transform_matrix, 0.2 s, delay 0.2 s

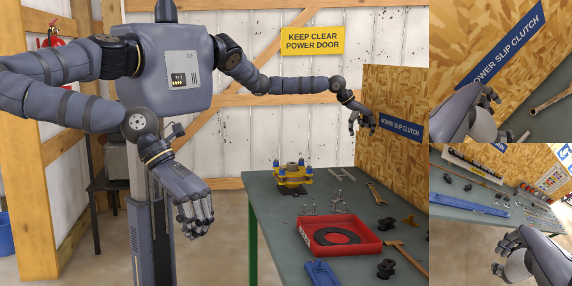R 493 -299 221, -1 0 -100, 96 27 -1, 17, tips 15 31 125, 21 63 126, 4 63 125, -12 63 122, -28 65 110. L 355 717 216, 0 0 -100, -80 -60 0, 36, tips 16 -11 124, 15 -82 125, 6 -43 74, -10 -40 66, -21 -39 60. Base. Camera 1009 -724 553, -70 67 -24, 69 72 -3
right matrix: -0.269 0.963 -0.009 0.493 0.963 0.269 -0.003 -0.299 0.000 -0.009 -1.000 0.221; gripper: 0.017; thumb: 0.015 0.031 0.125; index: 0.021 0.063 0.126; middle: 0.004 0.063 0.125; ring: -0.012 0.063 0.122; little: -0.028 0.065 0.110
left matrix: 0.604 -0.797 -0.001 0.355 -0.797 -0.604 -0.001 0.717 0.000 0.002 -1.000 0.216; gripper: 0.036; thumb: 0.016 -0.011 0.124; index: 0.015 -0.082 0.125; middle: 0.006 -0.043 0.074; ring: -0.010 -0.040 0.066; little: -0.021 -0.039 0.060
base: 0.000 0.000 0.000

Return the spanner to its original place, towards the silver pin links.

done
